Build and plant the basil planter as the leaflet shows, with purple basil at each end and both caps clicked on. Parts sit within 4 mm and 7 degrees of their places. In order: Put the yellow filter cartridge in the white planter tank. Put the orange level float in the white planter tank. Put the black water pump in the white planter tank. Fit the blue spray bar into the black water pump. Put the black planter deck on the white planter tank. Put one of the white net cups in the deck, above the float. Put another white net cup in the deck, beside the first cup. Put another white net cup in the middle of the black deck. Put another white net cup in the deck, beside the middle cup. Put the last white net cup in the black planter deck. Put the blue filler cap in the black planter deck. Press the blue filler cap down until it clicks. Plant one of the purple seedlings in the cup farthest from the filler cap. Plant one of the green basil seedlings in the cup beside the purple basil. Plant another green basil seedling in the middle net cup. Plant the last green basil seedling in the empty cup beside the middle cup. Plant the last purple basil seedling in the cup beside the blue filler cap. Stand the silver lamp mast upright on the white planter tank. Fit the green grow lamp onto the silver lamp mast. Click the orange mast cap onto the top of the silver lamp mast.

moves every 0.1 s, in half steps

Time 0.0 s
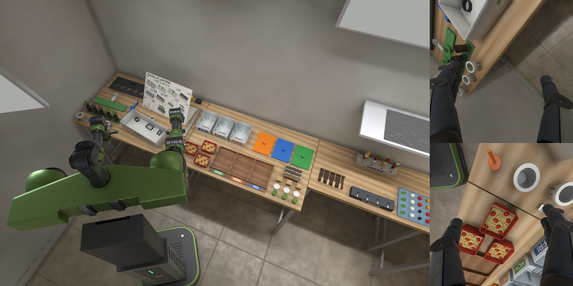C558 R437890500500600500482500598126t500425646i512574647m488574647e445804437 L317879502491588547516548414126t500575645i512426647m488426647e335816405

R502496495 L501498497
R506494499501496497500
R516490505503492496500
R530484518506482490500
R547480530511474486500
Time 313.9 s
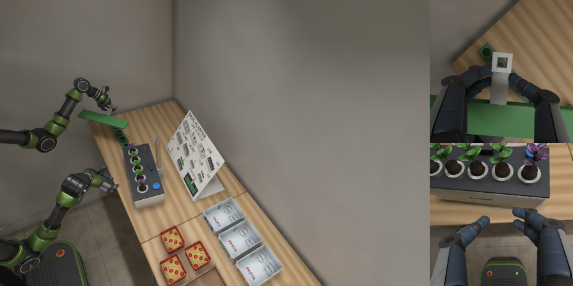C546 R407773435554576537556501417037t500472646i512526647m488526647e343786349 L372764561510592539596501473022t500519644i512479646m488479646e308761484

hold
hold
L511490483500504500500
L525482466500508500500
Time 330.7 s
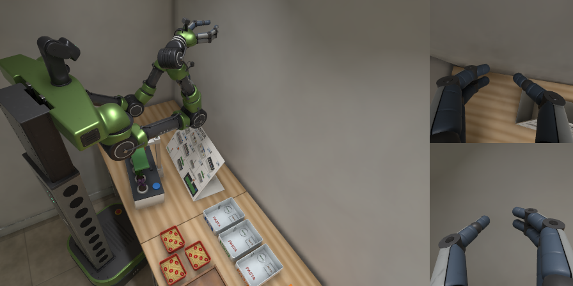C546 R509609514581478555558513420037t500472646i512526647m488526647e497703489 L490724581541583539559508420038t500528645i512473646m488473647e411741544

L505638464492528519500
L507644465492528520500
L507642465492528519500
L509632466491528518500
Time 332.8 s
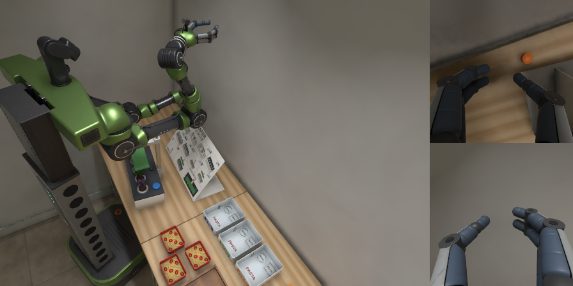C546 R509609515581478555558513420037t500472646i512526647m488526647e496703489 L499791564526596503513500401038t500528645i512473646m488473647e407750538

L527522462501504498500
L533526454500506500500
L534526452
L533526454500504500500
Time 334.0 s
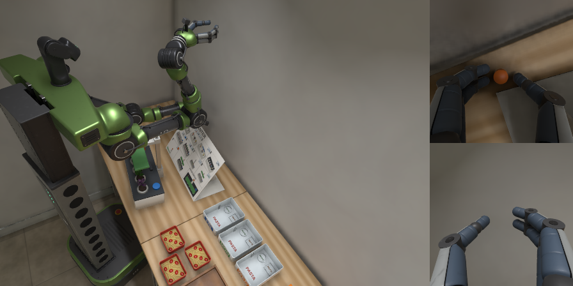C546 R509609515581478555558513420037t500472646i512526647m488526647e496703489 L509803551527596503510500400038t500528645i512473646m488473647e413747532

hold
Lm500499500
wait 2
L496502500500500500500t500492500i500508500m500509500
Lt500489500i500511500m500512500
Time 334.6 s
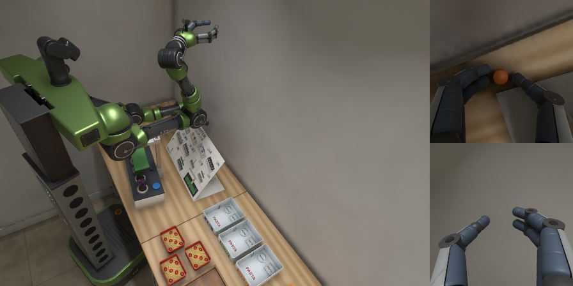C546 R509609515581478555558513420037t500472646i512526647m488526647e496703489 L509803551527596503510500400032t500525645i512476646m488475647e413747532

Lt500489500i500511500
Lt500490500i500510500m500512500
Lt500494498i500505499m500505499
Lt500484493i500512495m500513495
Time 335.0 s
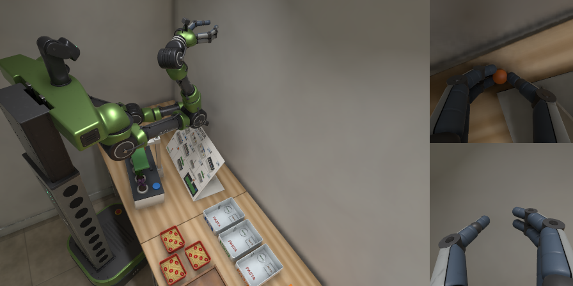C546 R509609515581478555558513420037t500472646i512526647m488526647e496703489 L509803552527596503510501400016t500517645i512484647m488482647e413747532

L496502498t500475486i500520491m500520491
Lt500475486i500521490m500522490
Lt500475486i500522490m500523490
Lt500476488
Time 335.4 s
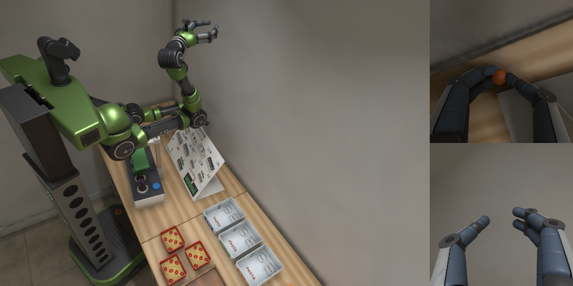C546 R509609515581478555558513420037t500472646i512526647m488526647e496703489 L509803551527596503510500400013t500514643i512485646m488483646e413747532

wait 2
L496486500
L494474503
L485462515t500479490i500520491m500521491
L471460530t500484494i500516494m500517494
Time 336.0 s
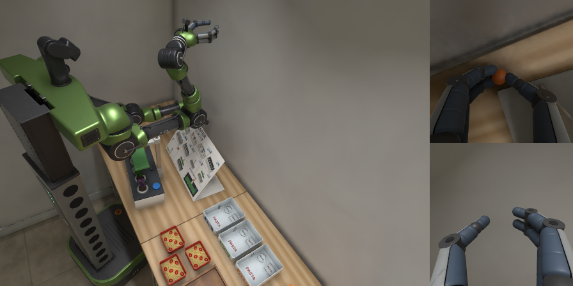C546 R509609515581478555558513420037t500472646i512526647m488526647e496703489 L508801552527596503510500400013t500514643i512485646m488483646e412747532

L461458543
L455458551t500484493
L454454553i500515494
L456446549500498500500
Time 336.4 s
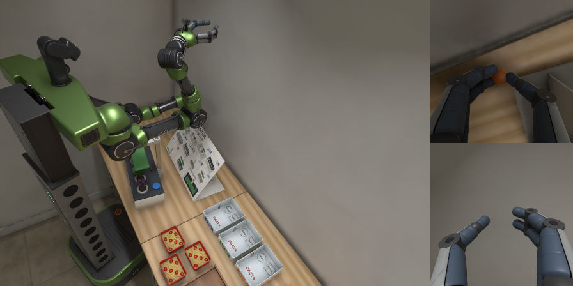C546 R509609515580478555558513420037t500472646i512526647m488526647e496703489 L503794559527596503510500400014t500515644i512485646m488484646e409750535

L459428544503492495500
L463408537508484489500
L468386531511476483500
L474368523512472481500t500482492i500516493m500517493
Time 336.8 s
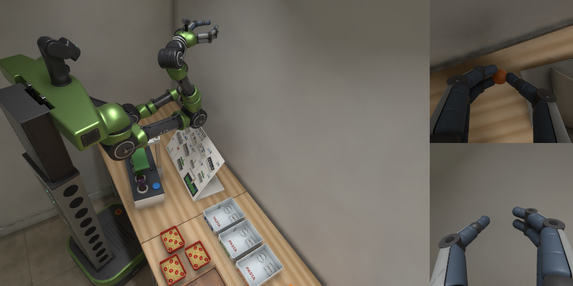C546 R509609515581478555558513420037t500472646i512526647m488526647e496703489 L497781566531595508517503401014t500515644i512485646m488483646e405753537

L480360517515470481500t500479490i500518492m500519492
L483356511515470481500t500476488i500520491m500522490
L490354506517468482500t500475487i500521490m500523489
L496352500513468484500t500481491i500517492m500519492
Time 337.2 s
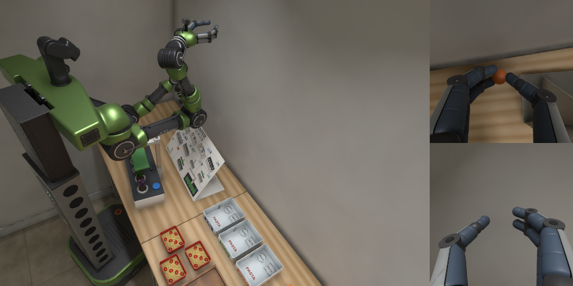C546 R509609515581478555558513420037t500472646i512526647m488526647e496703489 L495759569539590521533508406013t500514644i512485646m488483646e404754537

L504352493507464488500t500484493i500515494m500517493
L510354485501462489500
L518356478496460491500
L524358472493458492500
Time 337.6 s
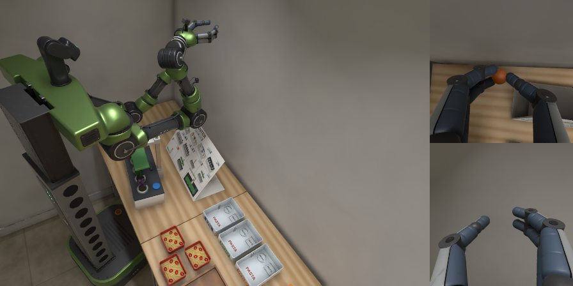C546 R509609515581478555558513420037t500472646i512526647m488526647e496703489 L496736568539587531552507415013t500515644i512485646m488483646e411747536

L531362458493458492500
L536370444493456492500
L544382426490460497500
L548398410486466504500
